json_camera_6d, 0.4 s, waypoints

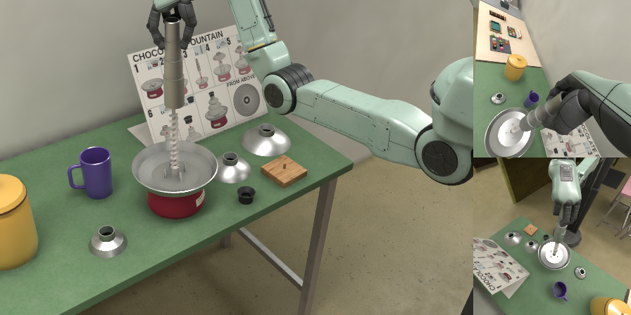R -157 -286 1375, -4 80 60, -99 -11 7, 32, tips 20 31 148, 31 82 150, 8 82 150, -14 52 67. Camera 1128, 5 -80 -60
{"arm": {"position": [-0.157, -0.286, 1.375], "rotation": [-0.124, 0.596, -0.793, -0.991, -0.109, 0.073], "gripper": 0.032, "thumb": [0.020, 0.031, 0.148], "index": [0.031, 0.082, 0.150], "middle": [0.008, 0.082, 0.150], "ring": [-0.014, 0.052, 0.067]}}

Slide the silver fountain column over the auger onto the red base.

{"arm": {"position": [-0.165, -0.167, 1.464], "rotation": [-0.124, 0.583, -0.803, -0.991, -0.112, 0.071], "gripper": 0.018, "thumb": [0.024, 0.069, 0.133], "index": [0.028, 0.061, 0.143], "middle": [0.007, 0.064, 0.143], "ring": [-0.013, 0.052, 0.068]}}
